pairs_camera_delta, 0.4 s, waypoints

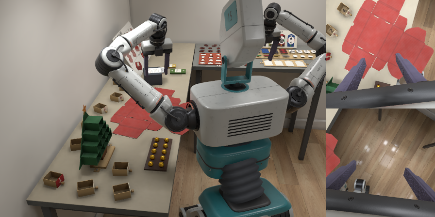R 471 -245 1550, -4 71 71, 97 -15 20, 128. L -32 -167 1445, -3 71 70, 97 -15 20, 80. Base. Camera 1649, -3 -86 -50

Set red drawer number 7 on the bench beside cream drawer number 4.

R: position x=-1 y=+0 z=+1 rotation rx=+0.0 ry=+0.0 rz=-0.1 | L: position x=-1 y=+0 z=+1 rotation rx=+0.0 ry=-0.4 rz=-0.3 | base forward=+2 left=+0 turn_left=+4.9
